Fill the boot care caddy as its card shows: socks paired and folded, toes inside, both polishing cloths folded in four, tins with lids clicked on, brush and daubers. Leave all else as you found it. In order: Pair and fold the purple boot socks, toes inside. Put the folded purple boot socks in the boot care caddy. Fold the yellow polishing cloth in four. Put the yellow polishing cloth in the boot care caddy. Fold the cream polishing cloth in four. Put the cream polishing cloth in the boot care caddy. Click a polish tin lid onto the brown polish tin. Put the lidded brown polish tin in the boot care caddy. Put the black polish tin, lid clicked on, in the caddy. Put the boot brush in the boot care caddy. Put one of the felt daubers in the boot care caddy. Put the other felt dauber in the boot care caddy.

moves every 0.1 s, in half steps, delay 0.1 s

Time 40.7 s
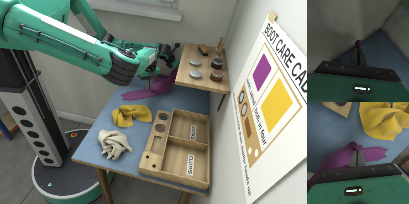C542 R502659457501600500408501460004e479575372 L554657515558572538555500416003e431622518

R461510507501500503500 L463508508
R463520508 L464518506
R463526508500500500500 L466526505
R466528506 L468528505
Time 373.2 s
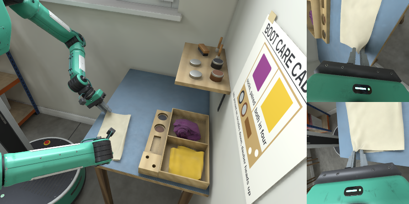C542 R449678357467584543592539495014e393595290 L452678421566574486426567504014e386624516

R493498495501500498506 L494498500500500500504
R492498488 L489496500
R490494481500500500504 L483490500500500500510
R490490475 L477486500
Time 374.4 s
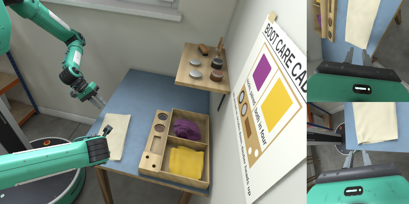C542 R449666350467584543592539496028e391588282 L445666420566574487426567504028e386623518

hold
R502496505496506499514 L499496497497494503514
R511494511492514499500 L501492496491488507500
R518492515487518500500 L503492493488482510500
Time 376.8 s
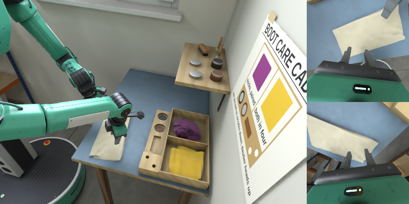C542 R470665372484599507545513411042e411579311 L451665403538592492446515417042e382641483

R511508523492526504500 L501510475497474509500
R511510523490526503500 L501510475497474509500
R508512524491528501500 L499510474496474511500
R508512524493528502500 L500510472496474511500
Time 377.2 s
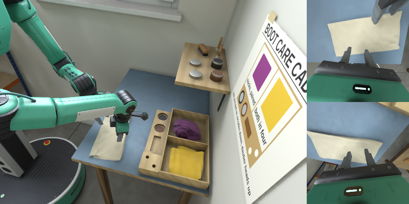C542 R473667378483598504523508403042e413580321 L452667397530595496465507407042e382642472

R508512524492526504500 L500512472496474511500e507500453
R508512524492526504500 L500514470497474509500
R506512524493526502500 L500514472497476509500
R504510518494520500500 L498510476497480507500
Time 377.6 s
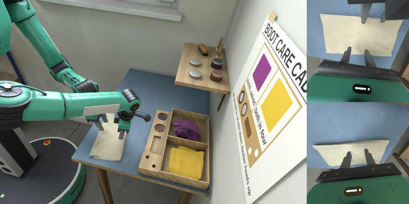C542 R476671383481598502501502400042e414583331 L453671391522597498484502401042e382643461

R502506511496514500500 L498506482498486506500
R500502506
hold
L498498499
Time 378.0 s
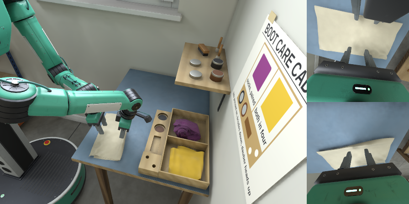C542 R476672386480598501493500400042e414584338 L453672388519598499492500400042e382643455

hold
hold
R496504499 L498504499
R496510499 L499512502
R496516500 L499518502
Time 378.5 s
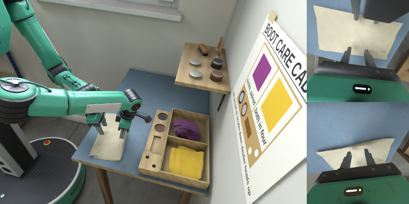C542 R476673386481598501493500400042e414585338 L453673388519598499492500400042e382643455

R493520502 L497520501
R494522500499500502500 L496522499499498497500
R494520498 L498522499
R494516500 L497516501
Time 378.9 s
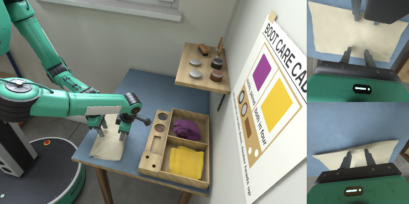C542 R476678386479598501493500400042e413587341 L453678388520598499493500400042e380643456

R496512499 L497510501
L498504499
hold
R496498500
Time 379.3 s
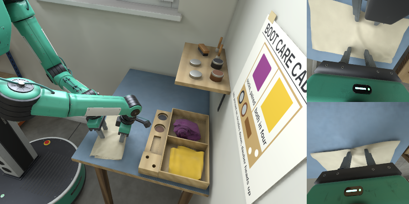C542 R476680386479598501493500400042e412589344 L453680388520598499493500400042e379644456

hold
L498498499
R496500499 L498502499
R496502499 L498506499
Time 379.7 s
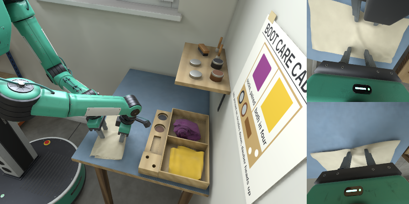C542 R476681386480598501493500400042e412589343 L453680388520598499493500400042e379644456

R497504501 L498506499
L498506499
R496504499
R496506499500500500494 L498506499500500500494
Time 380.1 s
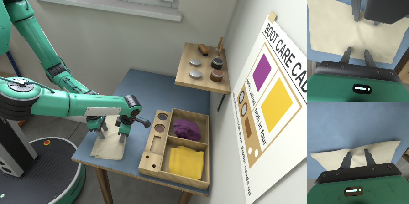C542 R476681386480598501493500400042e412589344 L453681388520598498493500400042e379643456

hold
hold
hold
R495504496497500501495 L497506501501500503495
hold
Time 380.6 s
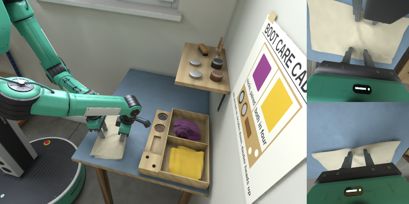C542 R476681386480598502493500400036e412589344 L453681388520598498493500400036e379644456

R496506499500502500495 L499506502500500500495
hold
R495504496498500499495 L497506501500500500495
hold
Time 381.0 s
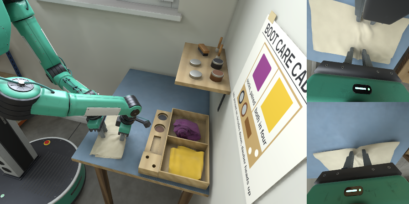C542 R476681386480598502493501400027e412589344 L453681388520598498493500400027e379643456

R495506496499500502495 L497506501502500501495
hold
R495504496498500499495 L497506501500500500494
hold
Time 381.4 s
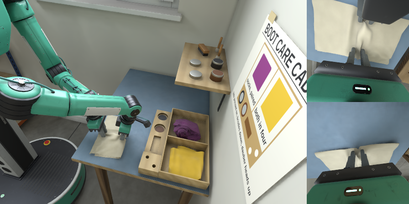C542 R476681386480598502493500400018e412589345 L453681388520598499493500400018e379643456

R496506494499500502496 L497506501500500500496
hold
R497506497498502499497 L499506502502500501497
hold
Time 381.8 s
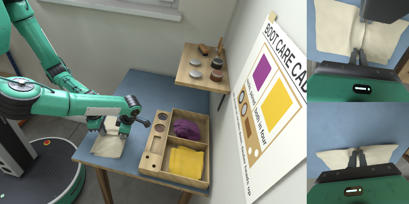C542 R476681386479598502493500400010e412589345 L453681387520598498493500400009e379644456

R496504499500500500500
hold
R496506499
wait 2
R496504499
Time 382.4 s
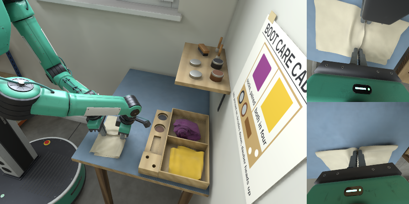C542 R476681386480598501493500400005e412589344 L453681387520598499493500400004e380643456

hold
R496506499
hold
hold
hold
R496504499
hold
R496506499
hold
hold
hold
hold
R496504499
hold
R496506499
hold
hold
hold
hold
R496504499
hold
R496506499
hold
hold
hold
hold
R496504499
hold
R496506499
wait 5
R496504499
hold
R496506499
hold
hold
hold
hold
R496504499
L497508503
R496506499
L499506502
hold
hold
hold
R496504499
hold
hold
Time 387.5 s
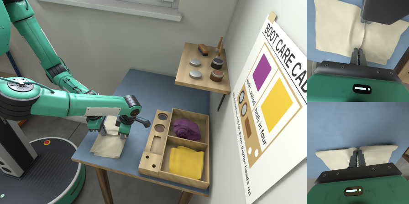C542 R476681386480598501493500400005e412589344 L453681387520598499493500400004e380643456

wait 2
R496502499 L497504503
R496498499 L497500503
R496490499 L499492502
R496482499500500500495 L499482502
R496470499 L498470499
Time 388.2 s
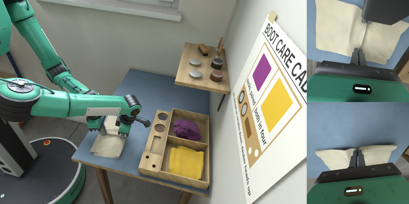C542 R476680386480598501493500400004e412589343 L453681388520598499493500400003e379644456

R496460499 L498460499
R498450499 L500450500500500500495
R498444499 L499444502
R498440499 L498438499
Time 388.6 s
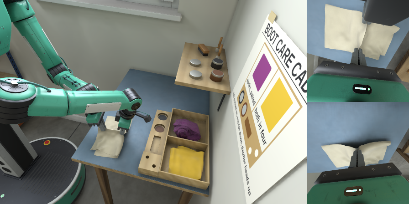C542 R476671386480598501493500400002e414584337 L453671388520598499493500400002e381643455

R498434499 L498432499
R497430501 L498432499
R498432499 L498434499
R498436499 L500436500
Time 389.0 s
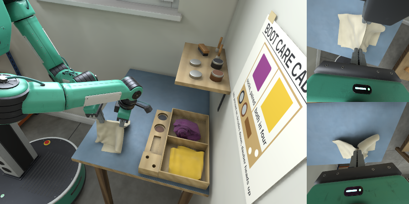C542 R476656386480598501493500400002e416576330 L453656388520598499493500400002e385641452

R498442499 L499442497e531484492
R498458499 L499456497e552478521
R497472501 L500472500e566472546
R497486501500502500500 L500488504e544480536
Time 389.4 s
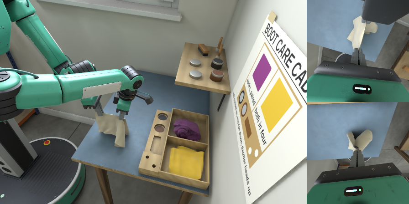C542 R476646386480598501493500400002e417570327 L453646387520598499493500400002e392638453

R497494501 L499496504e517492513
hold
hold
hold
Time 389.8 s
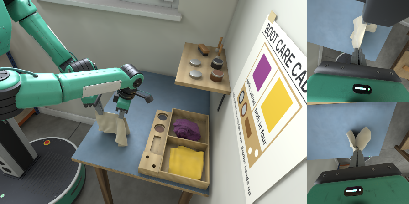C542 R475644386480598501492500400002e417569326 L453645388520598499493500400002e398635457

hold
hold
hold
hold
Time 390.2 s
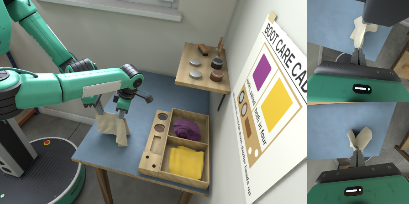C542 R475644386480598501492500400002e417569326 L453645388520598499493500400002e398635457

hold
hold
hold
hold
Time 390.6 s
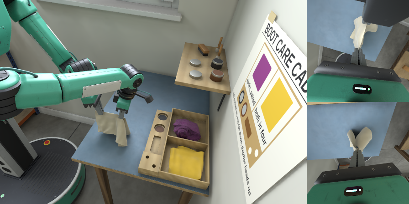C542 R475644386480598501492500400002e417569326 L453645388520598499493500400002e398635457

hold
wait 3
R498498499500500500514
hold
hold
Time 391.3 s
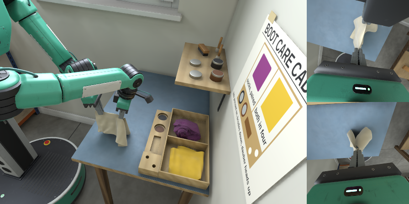C542 R476644386480598501492500400004e417569326 L453645388520598499493500400002e398635457

hold
R498492499500500500514
R507476498
R515462493501500498500
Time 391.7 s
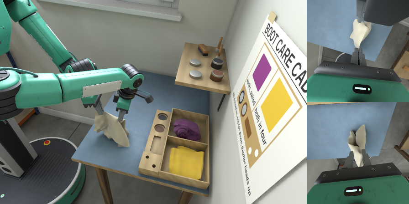C542 R476644386479598501492500400030e417569326 L453645388520598499493500400002e398635457

R519462484500498496500
R517466470500498494500
R513472447501498492500
R506478427499498491500
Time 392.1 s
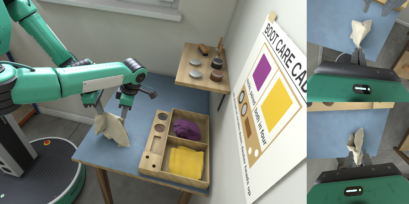C542 R480636382482598501493500400030e418564324 L453645388520598499493500400002e398635457

R498484418499498491500
R494488419500498489500
R490494428500494483500
R490498436502492477500
